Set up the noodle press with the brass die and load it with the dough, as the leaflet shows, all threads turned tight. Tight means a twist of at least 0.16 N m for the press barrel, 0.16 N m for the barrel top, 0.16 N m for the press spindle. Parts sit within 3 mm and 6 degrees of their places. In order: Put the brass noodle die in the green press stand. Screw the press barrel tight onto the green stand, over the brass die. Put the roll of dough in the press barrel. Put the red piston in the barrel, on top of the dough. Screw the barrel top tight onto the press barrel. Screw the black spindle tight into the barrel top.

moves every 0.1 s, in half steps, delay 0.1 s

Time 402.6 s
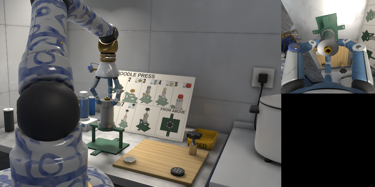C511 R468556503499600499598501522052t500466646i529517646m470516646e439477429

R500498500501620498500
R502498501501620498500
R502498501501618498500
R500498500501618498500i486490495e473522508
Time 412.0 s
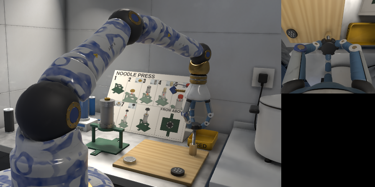C511 R550566485500600500582500558036t500475646i523513647m477514647e487487434

R426438518500468500500
R404442524500460500500
R394444526497456501500
R390444525497456501500
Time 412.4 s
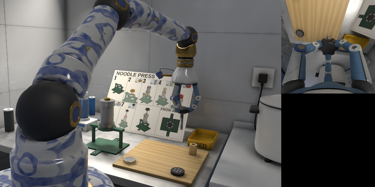C511 R532553489500600501564499577036t500475646i523513647m477514647e474477431

R390444525499456502500
R390442525499456502500
R390442525499456502500
R389444527500456500500e454482484
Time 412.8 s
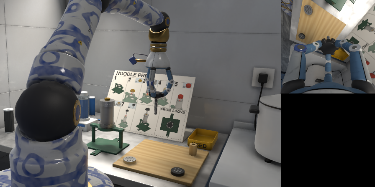C511 R511543493500600500539500592036t500475646i523513647m477514647e466471427

R390444525500456500500e458488488
R391444526499456502500e465492492
R397446525499456502500
R402454523499454502500
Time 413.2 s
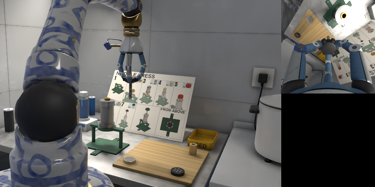C511 R484529499501600500502500600036t500475646i523513647m477514647e455468423

R421480518499456502500
R442508513499458502500
R468522507501466503500
R487524502502476501500
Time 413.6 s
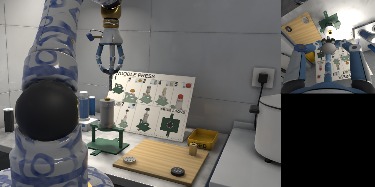C511 R469526503500600500470501595036t500475646i523513647m477514647e452469424

R500514500500488500500
hold
hold
hold
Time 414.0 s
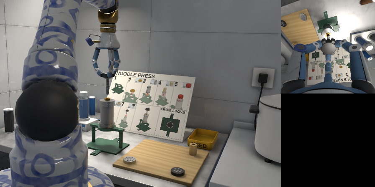C511 R468529503500600500463500593036t500475646i523513647m477514647e452469424

hold
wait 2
R500508500
R499518497
R499520497
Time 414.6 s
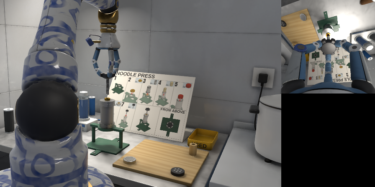C511 R468530503500600500463500593036t500475646i523513647m477514647e452469424

R501516498502504501500
R500508500502530501500
R499504502500562500500t500517493m519488491
R499504502498590499500
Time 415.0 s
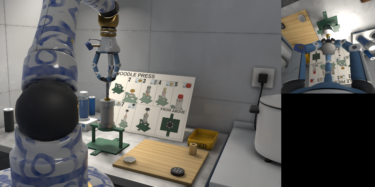C511 R468533503500600500478499597036t500475646i523513647m478514646e451468423

R499504502500608500500e476510507
R502504501500616500500
R500502500501618498500
R501502503501618498500
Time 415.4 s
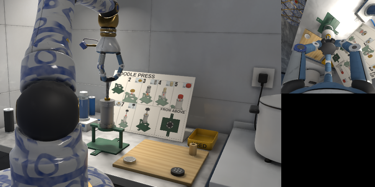C511 R468533503500600500553500585036t500475647i523513647m477513646e446470424

R501502503500618500500
R502502501500616500500
R502502501500616500500e477514508
R502502501501618498500
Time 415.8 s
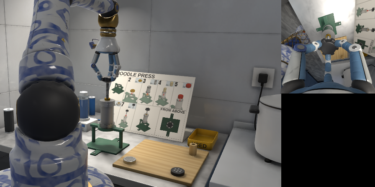C511 R468533503500600500597500524036t500475647i523513646m477513646e444472425

R502500501501616498500
R502498501500618500500
R502496501500614500500
R500494500500598500500
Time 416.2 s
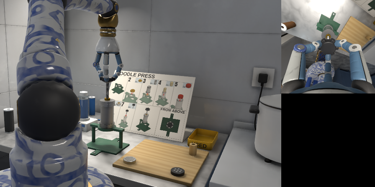C511 R468533503500600500581500442036t500475647i523513647m477513647e440474427

R500492500501572498500e485512506
R502492501501542498500
R500492500
R501492498500502500500
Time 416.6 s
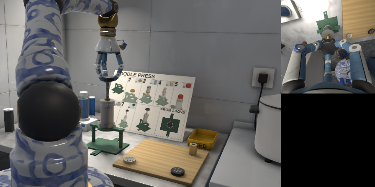C511 R468533503500600500537500407036t500475646i523513647m477514647e437477428

hold
Rt500513495i484490492m516491493
R502496497500502500500t500504499i494496498m505497498
R503498495500504500500t500499500i501500500m499500500
R503500490500504500500t500499500i501501500m499501500
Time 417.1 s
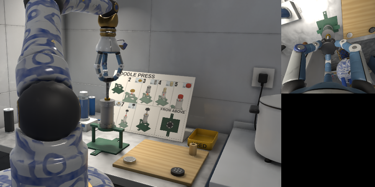C511 R468533503500600500536500407037t500474647i523513647m477514647e437477428

R505500487t500499499i501502500m498501500
R506500485t500500499i502502500m498502500
R507500483t500498499i504504500m495504500
R508500482t500494498i509508499m490507499
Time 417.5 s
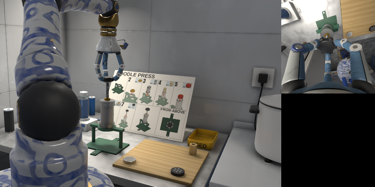C511 R469533501500600500535500406047t500466648i527513647m474514647e436475426

R510502483500498500500t500489498i514511499m486509499
R517502491500490500500t500487498i514509500m486508500
R528500500498482499500t500489498i509505500m491505500
R542500503498476499500
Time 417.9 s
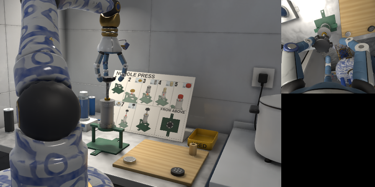C511 R471533498500600501538501407075t500452646i538523647m462522647e436474425

R550502496500470500500
R550500480500466500500
R544500467500464500500t500503501
R527500460500462500500t500505501
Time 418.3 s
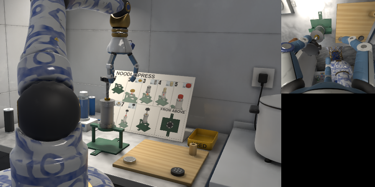C511 R481533497500600500557500418087t500444645i542525647m458525647e442473426

R505500459500462500500t500506501
R480500466500460500500t500506501
R465500480498460499500e482484474
R457500503498460499500t500502501
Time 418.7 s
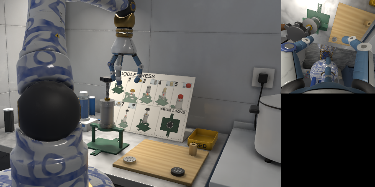C511 R482533489500600501580501440082t500451646i542525647m457525647e441466418

R454500525500462500500
R464500544500462500500
R476500560500460500500t500498500
R496502569499462502500t500497500
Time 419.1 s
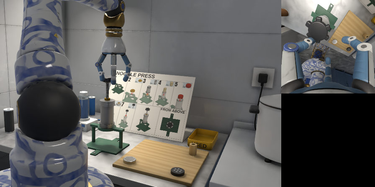C511 R474533493500600500593500463080t500454647i542525647m457525647e440468420

R518502570499462502500t500498500
R536502559502462501500t500498500
R548502545502462501500
R554502523502462501500
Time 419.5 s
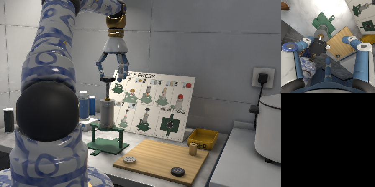C511 R477533509500600500600500495083t500449647i542525647m457525647e452480434

R553502504502462501500
R539498483500462500500t500503500
R522498469500462500500
R498498462500462500500
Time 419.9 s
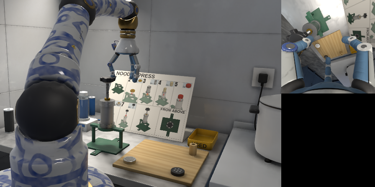C511 R487533509500600500597500524082t500450647i542525647m457525647e456478433

R479500463500462500500e468464466
R459500475500462500500t500500499
R443498491500462500500
R439500511500462500500
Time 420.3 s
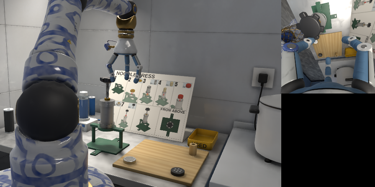C511 R481534502500600500586500550080t500454646i542525647m457525647e450472427

R439500532500462500500t500497500
R450502552498462499500
R465502563500462500500t500499501
R486502566500462500500
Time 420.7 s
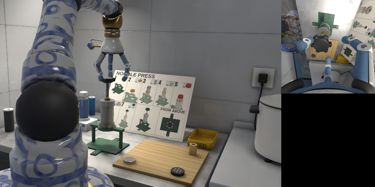C511 R470533510501600500568500573083t500450646i542525647m457525647e450479433

R505500560499462502500
R524502548501462503500t500502500
R528504523502470501500t500503500e567580540
R518502505t500504500
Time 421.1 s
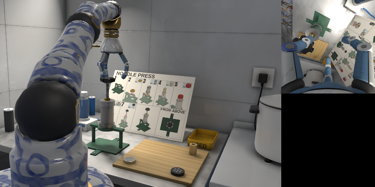C511 R471534521500600500545500589084t500449647i542525647m457525647e464498445

hold
hold
hold
hold
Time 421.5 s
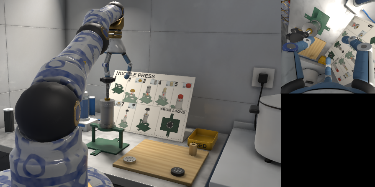C511 R473534521500600500542500591082t500451647i542525647m457525647e465499445

hold
R503500499
Rt500501499
hold
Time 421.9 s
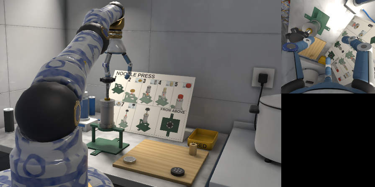C511 R473534521500600500542500591082t500451647i542525647m457525647e465499445

hold
R500502500e493490501
Re485474494
R500500500e478458490
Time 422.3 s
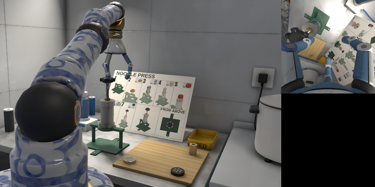C511 R473534521500600500542500591081t500452646i542525647m457525647e463496444

R501500498500498500500t500500501e475450491
Re477448492
Rt500499501e481450494
Re482454495
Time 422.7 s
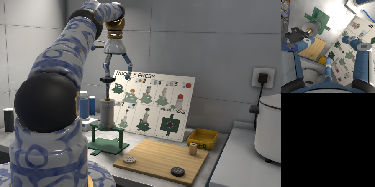C511 R473534521500600500542500591081t500452647i542525647m457525647e459486443

R502498501e483456497
Rt500499500e488462498
R500498500e492472498
Re494482499
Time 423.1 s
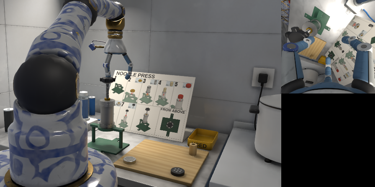C511 R473534521500600500542500591082t500451647i542525647m457525647e456478442

hold
Rt500499499
R501498498
hold
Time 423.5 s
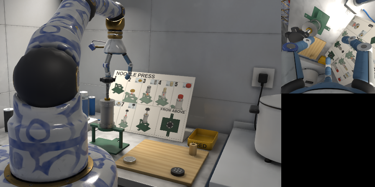C511 R473534521500600500542500591082t500451646i542525647m457525647e456477442

Rt500499500
hold
R510498499500490500500
R519496499499478502500
R522498494499476502500
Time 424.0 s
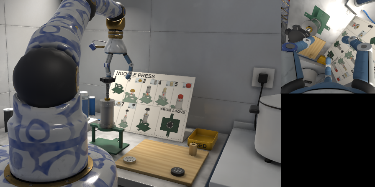C511 R474534521500600500537500593082t500451646i542525647m457525647e456477442

R521500487500478500500t500499501
R511498472500472500500
R501498457500466500500
R483498449500462500500
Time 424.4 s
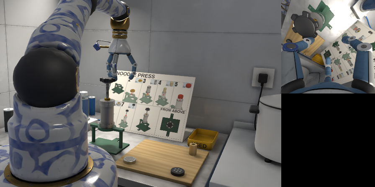C511 R477534517499600500518500598082t500451647i542525647m457525647e457473440

R464498450500462500500t500498500
R445498463500462500500
R434498479498462499500
R431500500498462499500
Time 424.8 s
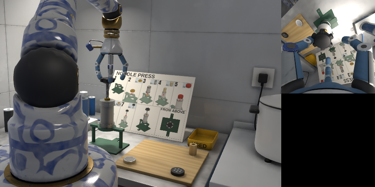C511 R467534508500600500485500599082t500450647i542525647m457525647e449460429

R435500518500462500500
R449502533499462502500
R466500545499462502500t500502499
R489502544500462500500
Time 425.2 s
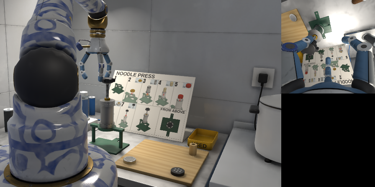C511 R455534514500600500457500590084t500448647i542525647m457525647e447465434

R510502540500462500500t500503499
R528500523502462501500t500502500
R540500506502462501500
R540498481500460500500
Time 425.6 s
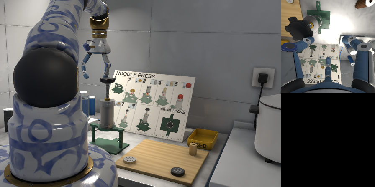C511 R460534519500600500433500574081t500452646i542525647m457525647e452471438

R537500463500462500500e503456470
R524500449500464500500
R508498445500468500500t500498500
R497498452500474500500t500497501
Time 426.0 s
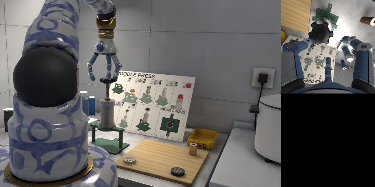C511 R465534511500600500417500556080t500453646i542525647m457525647e452463433

R493500464500480500500t500499501i499499500m501499500
R499500477500484500500i496497500m504497500
R513498485498484499500
R520498488497484501500i496498500m504498500
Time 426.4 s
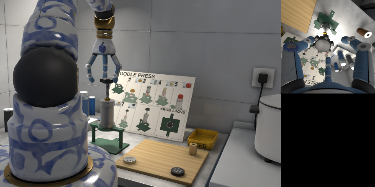C511 R465534504500600501409500543078t500452647i540523647m459523647e452456426

R519500490499486502500t500505499i496498499m504498499
R513500493500492500500t500501499i499500500m501500500
Rt500501500i499499500m501500500
Rt500506499i492495499m509495499
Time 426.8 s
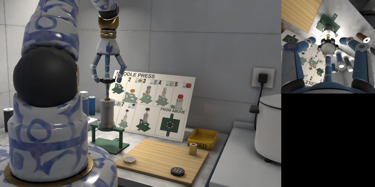C511 R468534503500600500406500535072t500454646i537522646m462522646e454454425

R500500500500500500500t500501500i500500501m501500500
Rt500502500i501501500
Rm496502501
Ri502501500
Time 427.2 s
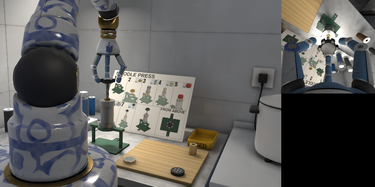C511 R468534503500600500406500535069t500457646i536521646m464521647e454454425

hold
R500498500500498500500t500504500i496498500m504497500
R499498502500492500500t500510500i491495500m509495500
R499500502500490500500t500512500i490494500m511494500
R500500500500496500500t500512500i490494500m511494500
